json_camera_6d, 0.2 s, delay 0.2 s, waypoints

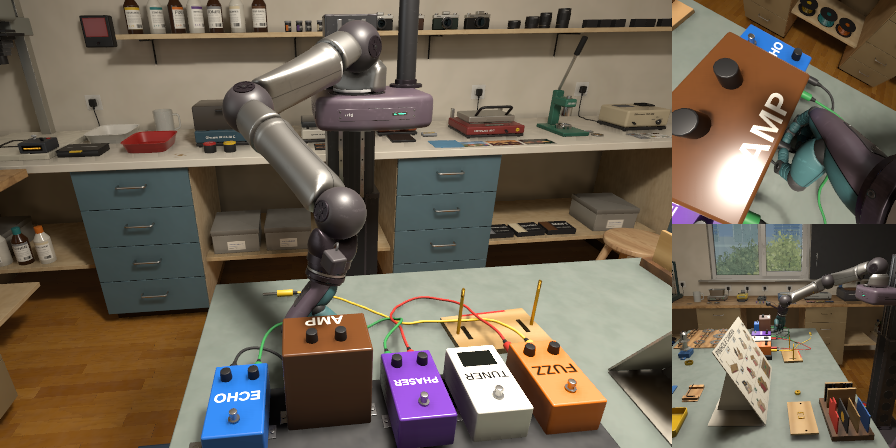R -14 218 650, 40 90 16, -91 40 6, 0, tips 18 35 105, 19 57 107, 7 45 63, -10 42 56, -22 42 51. Base. Camera 499, -1 -91 -41
{"arm": {"position": [-0.014, 0.218, 0.650], "rotation": [0.014, 0.170, -0.985, -0.915, 0.401, 0.056], "gripper": 0.000, "thumb": [0.018, 0.035, 0.105], "index": [0.019, 0.057, 0.107], "middle": [0.007, 0.045, 0.063], "ring": [-0.010, 0.042, 0.056], "little": [-0.022, 0.042, 0.051]}, "base": [0.000, 0.000, 0.000]}

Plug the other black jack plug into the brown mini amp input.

{"arm": {"position": [-0.012, 0.220, 0.640], "rotation": [-0.001, 0.169, -0.986, -0.916, 0.396, 0.069], "gripper": 0.001, "thumb": [0.021, 0.057, 0.090], "index": [0.023, 0.035, 0.091], "middle": [0.007, 0.044, 0.064], "ring": [-0.010, 0.042, 0.056], "little": [-0.021, 0.042, 0.051]}, "base": [0.000, 0.000, 0.000]}
